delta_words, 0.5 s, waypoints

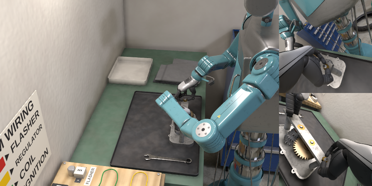R 205 985 1391, 0 100 1, -99 0 -12, 10, tips 18 29 106, 18 64 107, 7 44 63. L 170 985 1184, 0 100 0, -67 0 -74, 11, tips 18 -29 107, 18 -63 107, 7 -45 63. Base. Camera 1089, -1 56 83, 100 3 0

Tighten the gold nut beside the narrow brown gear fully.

R up 1 near 2 ccw 67 open 1t500501500i500500500m500500506 L left 1 near 1 ccw 48 open 1t500500499i500500500m500501509 B500500500
